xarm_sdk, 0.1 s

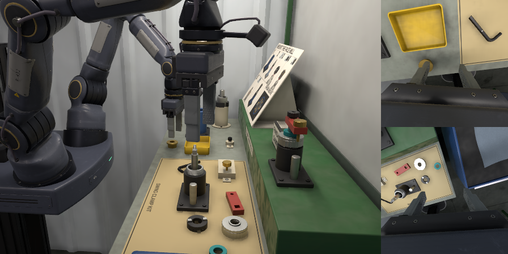R 518 -423 284, 0 0 -100, -23 -97 0, 82. L 401 120 85, 0 0 -100, -22 -97 0, 64. Base. Camera 541 -916 442, -8 95 -31, 100 8 0
right.set_servo_cartesian([518.0, -422.6, 284.0, -180.0, -0.2, -13.4])
right.set_gripper_position(634)
left.set_servo_cartesian([400.8, 119.5, 85.2, -179.9, 0.1, -12.8])
left.set_gripper_position(492)
base.move(0.0, 0.0, 0.0)

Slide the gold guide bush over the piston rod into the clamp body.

right.set_servo_cartesian([518.0, -422.3, 284.1, -180.0, -0.2, -13.4])
left.set_servo_cartesian([388.8, 158.3, 69.7, -179.9, 0.2, -14.3])
